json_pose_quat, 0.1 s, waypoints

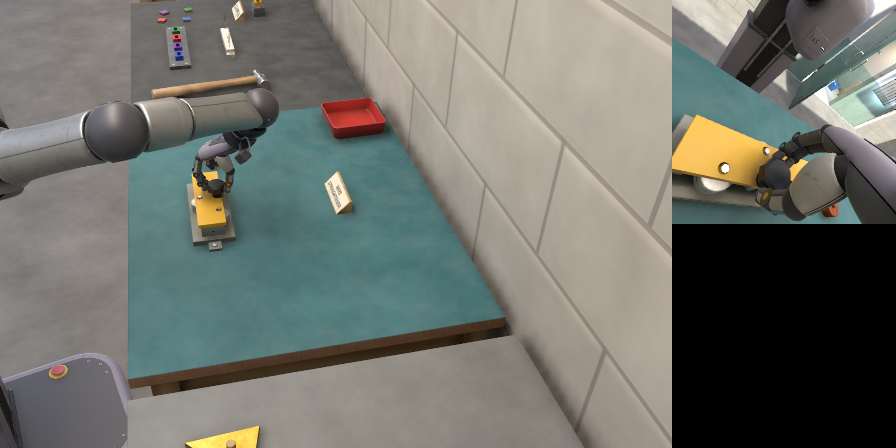R 456 -170 66, 0 -1 -100, -73 69 0, 31, tips 13 17 104, 20 60 105, 5 61 106, -8 36 47. Base. Camera 137 -1276 830, 37 70 -60, 89 -46 1
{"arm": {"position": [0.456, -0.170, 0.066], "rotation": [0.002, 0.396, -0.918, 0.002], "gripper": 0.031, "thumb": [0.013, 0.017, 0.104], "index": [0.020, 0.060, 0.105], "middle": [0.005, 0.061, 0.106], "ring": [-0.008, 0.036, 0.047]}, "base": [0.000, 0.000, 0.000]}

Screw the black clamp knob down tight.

{"arm": {"position": [0.458, -0.168, 0.066], "rotation": [0.002, 0.198, -0.980, 0.001], "gripper": 0.016, "thumb": [0.014, 0.038, 0.099], "index": [0.018, 0.049, 0.103], "middle": [0.004, 0.050, 0.102], "ring": [-0.008, 0.035, 0.048]}, "base": [0.000, 0.000, -0.001]}
